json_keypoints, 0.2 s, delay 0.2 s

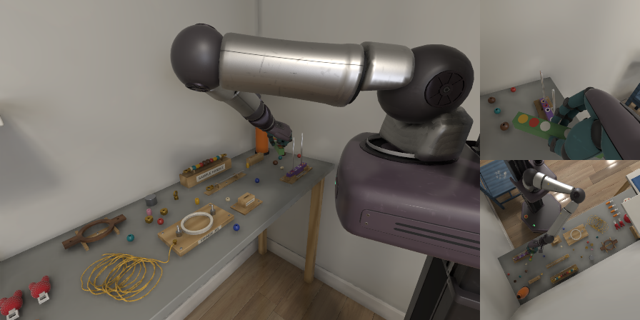R 419 -351 177, 30 -46 -84, -84 -54 0, 15, tips 15 31 124, 24 61 125, 6 61 125, -10 42 56, -22 41 51. Base. Camera 132 458 468, 46 -80 -39, -88 -48 -5
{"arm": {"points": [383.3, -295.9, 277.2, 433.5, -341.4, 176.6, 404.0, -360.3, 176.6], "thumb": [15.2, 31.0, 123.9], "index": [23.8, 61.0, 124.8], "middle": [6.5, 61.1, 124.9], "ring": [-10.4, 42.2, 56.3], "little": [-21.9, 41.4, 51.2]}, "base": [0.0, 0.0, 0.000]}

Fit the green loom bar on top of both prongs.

{"arm": {"points": [381.8, -334.0, 315.0, 405.9, -395.6, 214.5, 386.2, -400.0, 214.4], "thumb": [16.5, 46.5, 119.2], "index": [22.6, 53.5, 122.3], "middle": [5.8, 53.7, 122.0], "ring": [-10.2, 42.1, 56.4], "little": [-21.2, 40.6, 51.8]}, "base": [0.0, 0.2, 0.000]}
